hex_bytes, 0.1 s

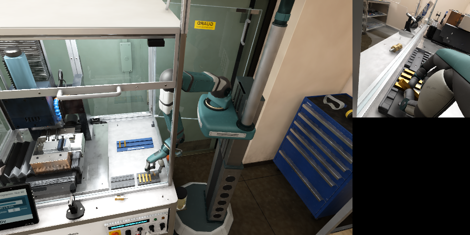R -55 963 737, -7 90 -43, -96 -17 -20, 0, tips 17 35 106, 19 54 108, 6 45 63. Base. Camera 1958, 4 62 79, 100 -7 0

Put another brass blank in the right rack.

7F57F982F7FC80E801FEA800800800800800800800800800800800800
